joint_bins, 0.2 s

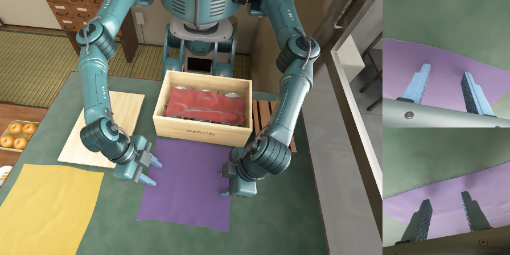R joints 80 10 -77 36 -80 75 -63, 646 -62 766, 5 46 -89, -99 11 0, 45. L joints 85 14 -87 35 -78 80 -69, 646 141 764, 2 -29 -96, 100 5 0, 47. Torso joints 236. Base. Camera 828 56 1342, -52 -5 -85, -12 99 2

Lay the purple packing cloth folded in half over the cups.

126 128 128 127 128 127 127 104 127 127 128 125 128 127 126 110 128 128 128 128
